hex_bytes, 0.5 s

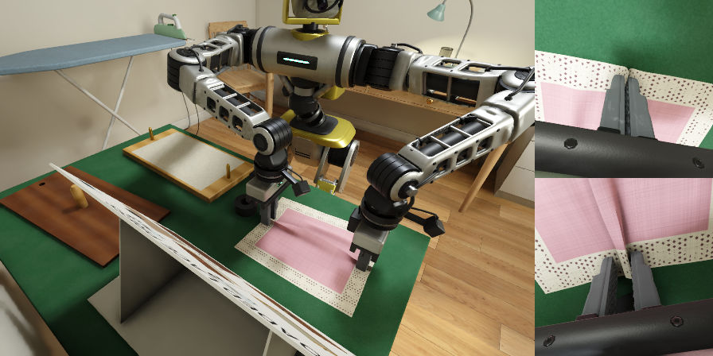R 17 461 479, 0 100 0, -55 0 -84, 16. L 203 461 355, 0 100 -1, -56 -1 -83, 2. Base. Camera 474, 2 59 81, 100 -3 0

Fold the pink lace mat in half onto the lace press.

7F78088007F78057FCFE5800800800800800800F8A800800800
